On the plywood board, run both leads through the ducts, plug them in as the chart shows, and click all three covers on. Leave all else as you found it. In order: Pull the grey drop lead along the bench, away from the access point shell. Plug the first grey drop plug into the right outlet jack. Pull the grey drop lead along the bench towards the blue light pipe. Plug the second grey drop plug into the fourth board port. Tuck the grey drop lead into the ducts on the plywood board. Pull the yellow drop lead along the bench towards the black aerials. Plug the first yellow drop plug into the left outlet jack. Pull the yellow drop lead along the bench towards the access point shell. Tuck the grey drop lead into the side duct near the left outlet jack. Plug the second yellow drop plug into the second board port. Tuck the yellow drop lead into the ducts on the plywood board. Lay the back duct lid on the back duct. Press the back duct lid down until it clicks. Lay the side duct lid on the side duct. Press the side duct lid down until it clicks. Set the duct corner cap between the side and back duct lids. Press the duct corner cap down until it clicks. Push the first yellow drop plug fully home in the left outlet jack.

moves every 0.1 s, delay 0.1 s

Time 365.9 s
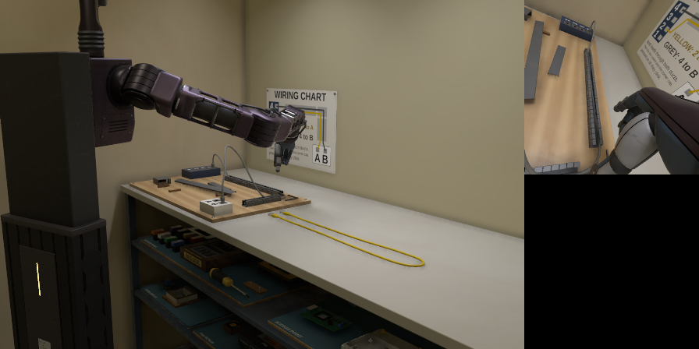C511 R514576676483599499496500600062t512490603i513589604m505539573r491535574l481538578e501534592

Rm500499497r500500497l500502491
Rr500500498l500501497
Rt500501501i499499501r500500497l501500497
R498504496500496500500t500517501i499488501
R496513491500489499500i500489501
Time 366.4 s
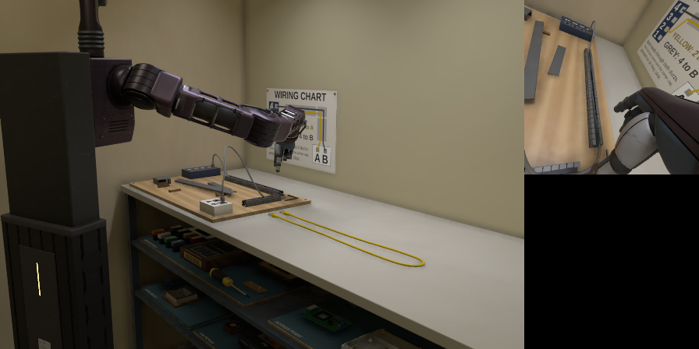C511 R514576676483599499495500600059t512490603i513588604m505536563r491534557l482533551e501534592

R495519488501484498500i500485501
R494520487501482498500t500512500i500487500
R495520487500482499500t500514500i500487500
R495520486500483499500t500514500i500488500
R496515490500487499500t500510500i500488500
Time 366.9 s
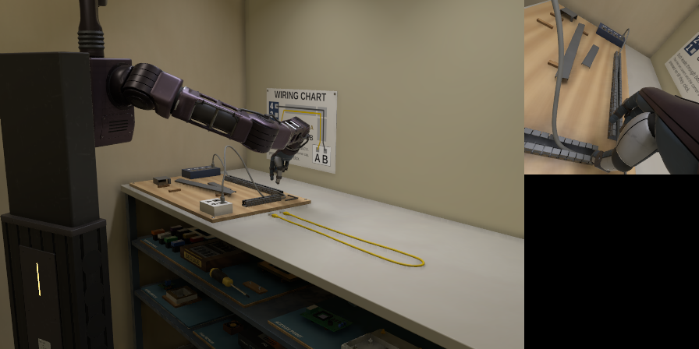C511 R512585670486599496470500595027t512512604i512567605m505536563r491533556l482533550e499538592

Rt500508500i500488500
Rt500509500i500489500
Rt501506498i501492498m500500499r500501499
Rt500499500i500499500m499500500
Rt501506498i501492498m500500499r500500499
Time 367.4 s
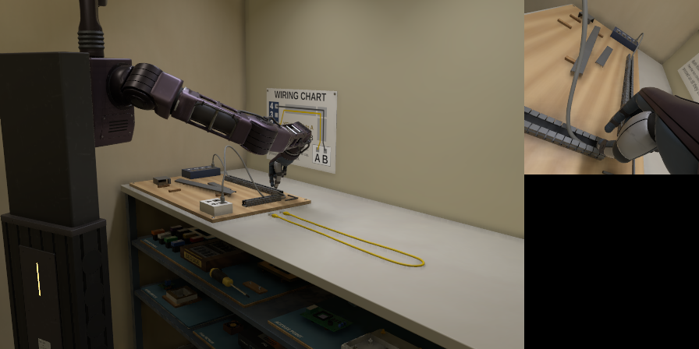C511 R512589668487599494459500591003t513528604i513550605m505536562r491534556l482533550e499539592

Rt503525490i505476489m500500498r500500498l500500499
Rt500502501i500500501m500500501r501500500l500500501
Rt501508497i502493497m500501500r500500499l500501500
Rt500503499i500498499m500500497r500500497l501500498
Rt500496501i499506501m500500501r500500501l500500501
Rm500500501l500500501
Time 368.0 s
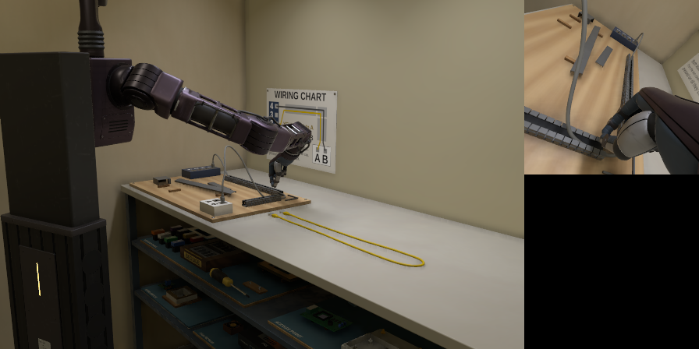C511 R512589668487599494459500591000t513534603i515543603m505537562r492534555l482533550e499539592

Rr500500502
Rt500503501i504496500
hold
hold
hold
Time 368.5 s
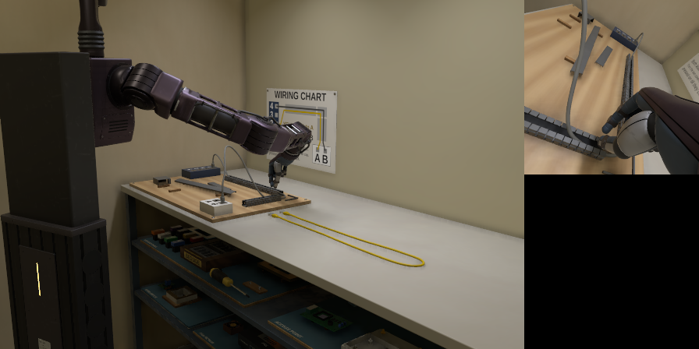C511 R512589668487599494459500591000t513532604i517546605m505537562r492534555l482533550e499539592

hold
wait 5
R497507498
R496514497
R493516496
R490513494
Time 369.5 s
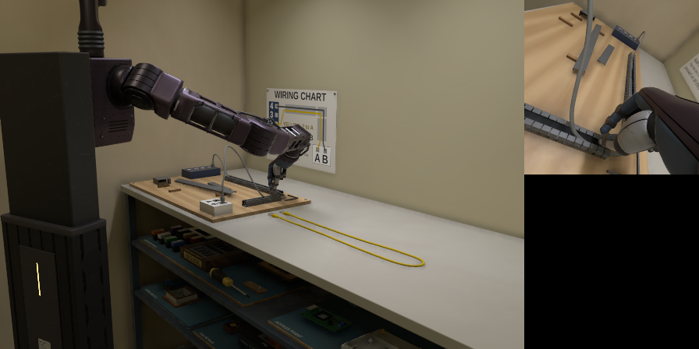C511 R511592667487599494459500591000t513534605i518544605m505537562r492534555l482533550e498540592

R486507491
R483502488e503497481
R482500487t501501499
R482500487t501501499
R482500487
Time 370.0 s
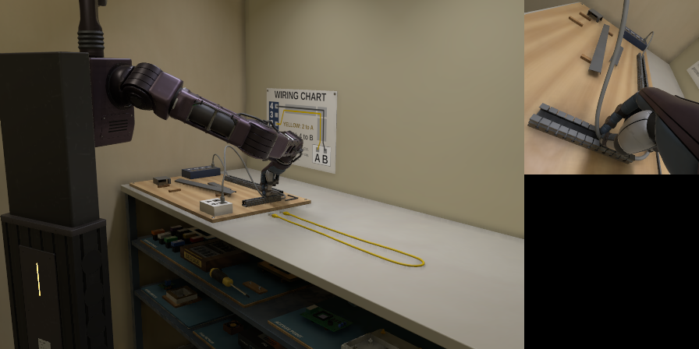C511 R504595663487599494459500591000t512534604i518544605m505537562r492534555l482533550e498541584

R483500488
R488500492
Rt501501500
hold
Rt501501501
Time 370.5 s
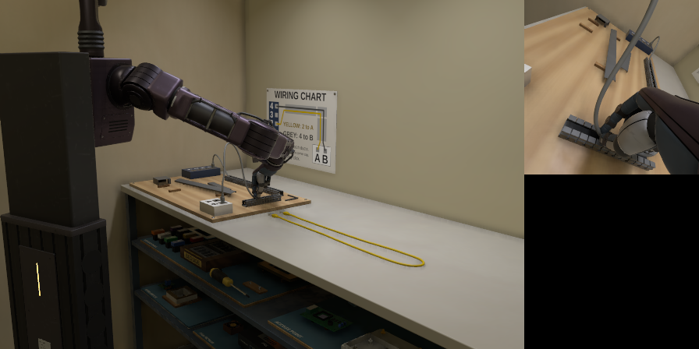C511 R498595658487599494459500591000t513535604i518544605m505537562r492534555l482533550e499540578

hold
hold
R493500496
R486500491t501500500
R483500488t501499499
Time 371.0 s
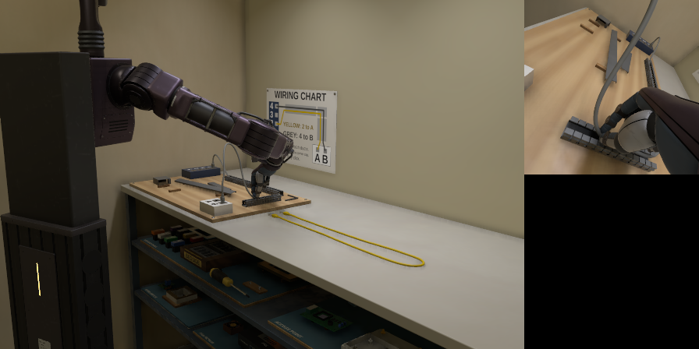C511 R497595657487599494459500591000t513535605i518545605m505537562r492534555l482533550e499539577

R483500488t501499498
R483500488t501498498
R483500488t501500499
R484501490t500500501
R486503491i499498499
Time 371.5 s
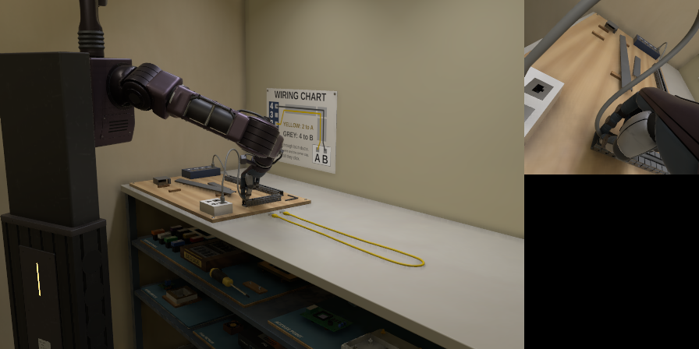C511 R489595651487599494459500591000t513534603i518545605m505537562r492534555l482533550e499537570

R490508493t501501501i499497499
R494512494t504501501i500498499
R498513494t506499502
R501514493t509496503
R500513495t511491505i500499500
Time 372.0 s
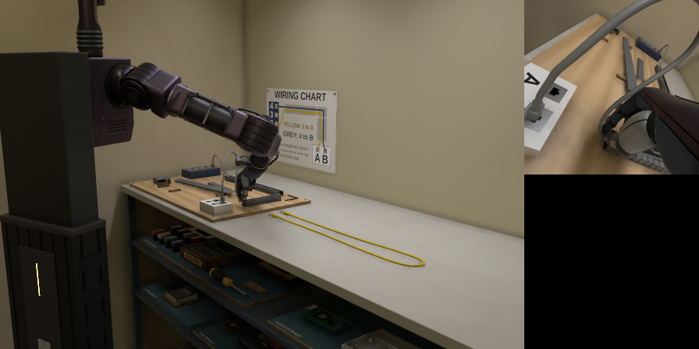C511 R486596648488599496459499591000t508540602i518545605m505537562r492534555l482533550e499536567

Rt512483506
Rt513474506
R497513497t515466504
Rt508479503
Rt501497500
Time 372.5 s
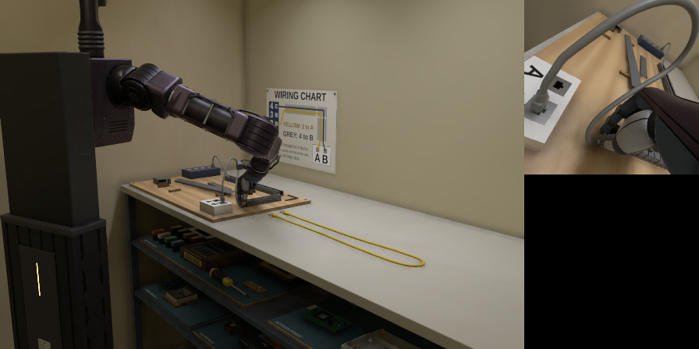C511 R487599648487599495459499591000t516530605i518544605m505537562r492534555l482533550e498537566

Rt498503500
Rt498504500
Rt499502500
hold
hold
R499499500
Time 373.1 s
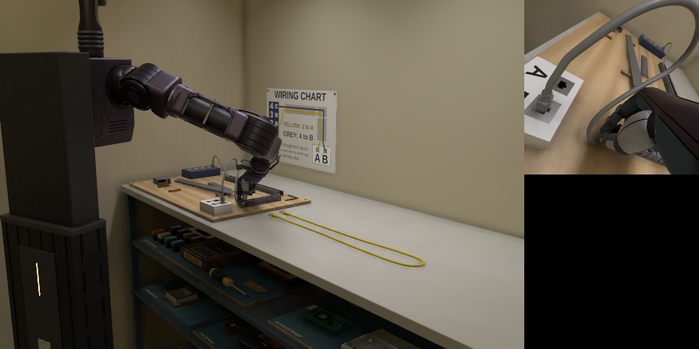C511 R486599646487599494459500591000t513535604i518545605m505537562r492534555l482533550e498537566

R499497500
R499495500
R499493499
R500492499
R500492501
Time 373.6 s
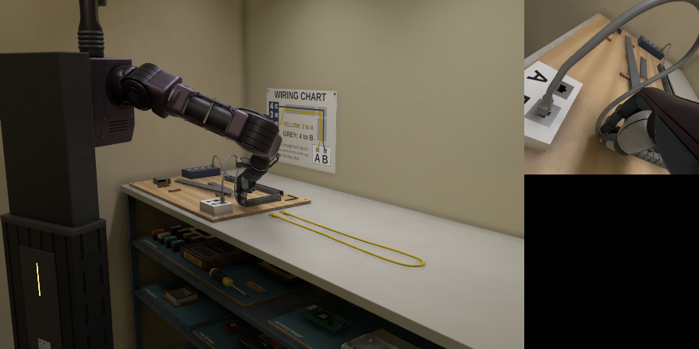C511 R486597646487599494459500591000t513534604i518545605m505537562r492534555l482533550e499535565

R501490502
R503488502
R504487503
R504488503
R503492502
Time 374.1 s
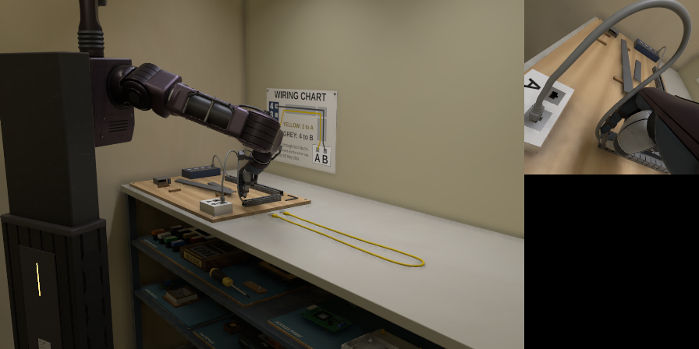C511 R488592647487599494459500591000t513534604i518545605m505537562r492534555l482533550e499533565

hold
hold
R501499499
R511493495500504500500
R523486489499508501500
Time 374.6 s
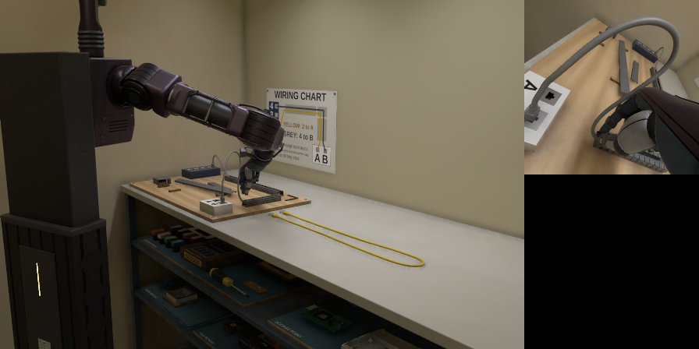C511 R489590647487599494459500591000t513534604i518545605m505537562r492534555l482533550e500533565

R529482486499509502500
R527483487499509502500
R517489492
R505495498500502501500
R499499501
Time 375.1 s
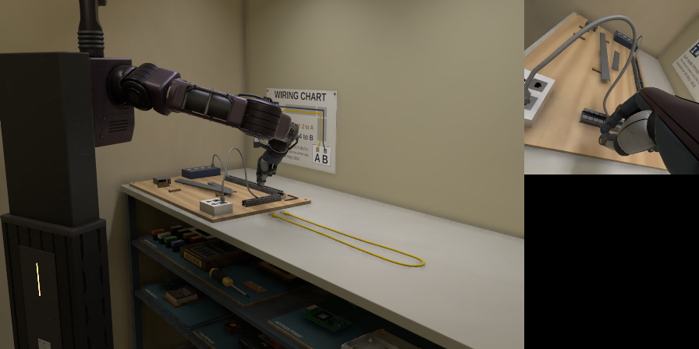C511 R501582641484599495472500596000t513534604i518545605m505537562r492534555l482533550e500525560

hold
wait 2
Rt500496501i500506501
Rt499482503i499520504
Rt499467502i498535502
Rt500462498i497537497
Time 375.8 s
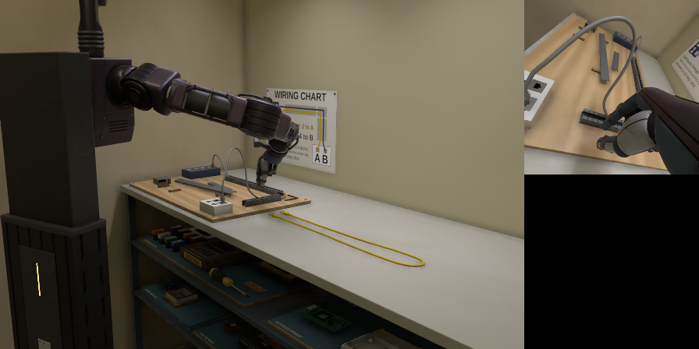C511 R501582642483598495472500596010t513525606i517557608m505537562r492534555l482533550e500525560

Rt501471496i496525495
hold
Rt500493498
hold
hold
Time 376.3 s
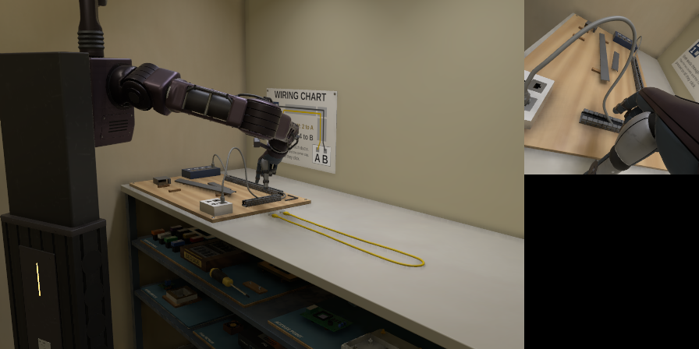C511 R501582642483598495472500596060t513489603i513586605m505537562r492534555l482533550e500525560

R501499501500501500500t500501500i500499500
R511493503500505500500t500508500i499491497
R523487505500509501500t500512496i500488491
R528484506499511502500t500515490i500490489
R527485506499511502500t500513487i501491488
R517490504500507501500t500512490i500490493
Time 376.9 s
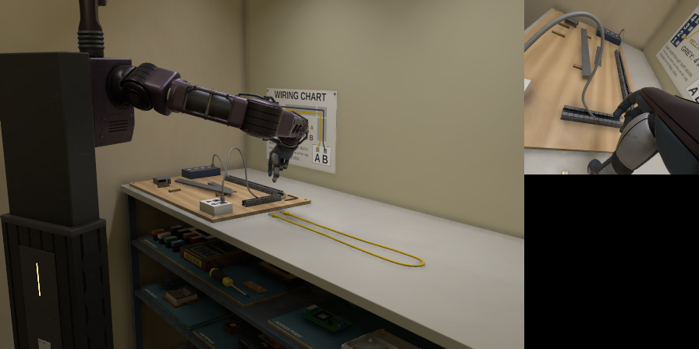C511 R511577644480598497485500599038t513504598i513572596m505537562r492534555l482533550e501525561

R505496502500503500500t501511495i501489497
Rt501510498i501495499
Rt501505500i501495500
R499500500t500502500i500496500
hold
